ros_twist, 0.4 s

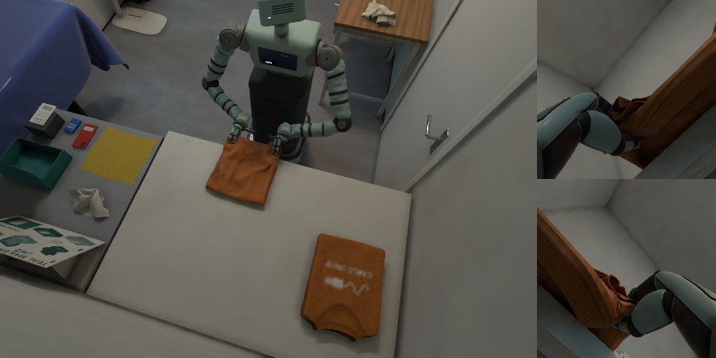R 525 -107 38, 100 -1 -9, 9 0 100, 4, tips 12 26 105, 18 42 105, 3 43 107. L 527 99 38, 100 -1 -9, -9 1 -100, 3, tips 12 -28 105, 18 -43 106, 1 -44 107. Base. Camera 1233 270 1315, -40 -11 -91, -28 96 1

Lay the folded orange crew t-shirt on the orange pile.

right_twist: {linear: {x: 0.038, y: 0.000, z: 0.068}, angular: {x: 0.01, y: 0.28, z: 0.00}}
right_gripper: {position: 0.000}
right_thumb: {thumb_x: 0.000, thumb_y: 0.000, thumb_z: 0.000}
right_index: {index_x: 0.000, index_y: 0.000, index_z: 0.000}
right_middle: {middle_x: 0.000, middle_y: 0.000, middle_z: 0.000}
left_twist: {linear: {x: 0.037, y: -0.002, z: 0.065}, angular: {x: -0.01, y: 0.26, z: -0.01}}
left_gripper: {position: 0.000}
left_thumb: {thumb_x: 0.000, thumb_y: 0.000, thumb_z: 0.000}
left_index: {index_x: 0.000, index_y: 0.000, index_z: 0.000}
left_middle: {middle_x: 0.000, middle_y: 0.000, middle_z: 0.000}
cmd_vel: {linear: {x: 0.000, y: 0.000}, angular: {z: 0.000}}
